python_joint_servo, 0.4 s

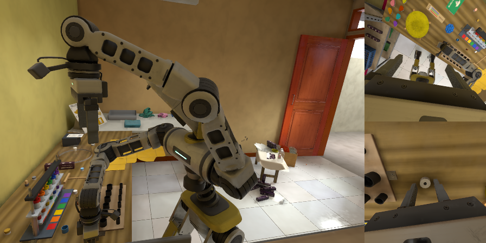R joints 68 29 -88 97 69 -84 -100, 424 -87 22, 1 0 -100, 18 98 0, 42. L joints 150 -1 -137 44 -21 111 -149, 440 78 531, 0 0 -100, 0 -100 0, 110. Torso joints 381. Base. Camera 517 573 693, -55 -79 -27, -83 56 7
right.servo_j([1.190, 0.498, -1.533, 1.692, 1.211, -1.466, -1.754])
right.gripper.move(0.042)
left.servo_j([2.616, -0.010, -2.393, 0.763, -0.368, 1.945, -2.601])
left.gripper.move(0.110)
torso.move(0.381)
base.move(0.000, 0.000, 0.000)

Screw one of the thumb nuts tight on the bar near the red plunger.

right.servo_j([1.166, 0.485, -1.559, 1.656, 1.187, -1.425, -1.860])
left.servo_j([2.616, -0.010, -2.393, 0.763, -0.369, 1.945, -2.601])
